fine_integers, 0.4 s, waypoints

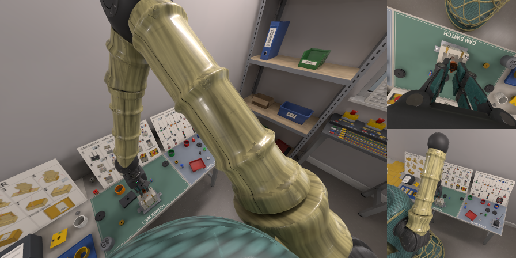R 499 111 166, -1 0 -100, -36 93 1, 17. Base. Camera 129 -30 837, 70 -27 -66, -36 -93 0
49912,11096,16560,5724,-30837,-66,1735,0,0,0

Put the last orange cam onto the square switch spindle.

49902,11070,14106,5725,-30835,-68,876,7,1,0
